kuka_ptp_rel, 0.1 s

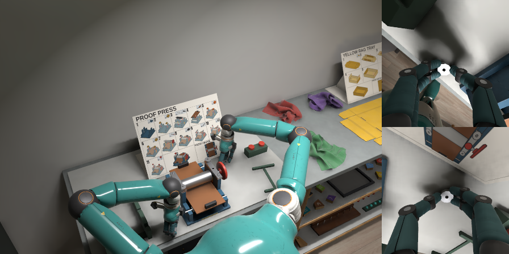R joints 109 85 -77 100 -80 87 -74, 524 -328 26, 0 0 -100, 40 -92 1, 15, tips 0 -16 144, 12 16 146, -12 17 146. L joints 133 57 -91 132 -76 74 49, 340 66 26, -1 0 -100, 62 -79 -1, 15, tips 0 16 144, 12 -16 146, -12 -16 146. Torso joints 376. Base. Camera -371 443 1177, 65 -42 -63, -54 -84 0

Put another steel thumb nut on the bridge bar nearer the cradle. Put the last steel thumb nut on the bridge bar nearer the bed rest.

R: PTP_REL {A1 -0.02, A2 -0.06, A3 -0.01, A4 -0.10, A5 -0.01, A6 0.00, A7 -0.05}
R: GRIP(0.0)
R: SET_index({index_x 0.0, index_y -1.0, index_z -0.4})
R: SET_middle({middle_x 0.0, middle_y -1.1, middle_z -0.8})
L: PTP_REL {A1 -0.01, A2 0.02, A3 0.01, A4 -0.07, A5 0.05, A6 0.03, A7 -0.10}
L: GRIP(0.0)
L: SET_index({index_x 0.0, index_y 1.2, index_z -0.5})
L: SET_middle({middle_x 0.0, middle_y 1.2, middle_z -0.5})
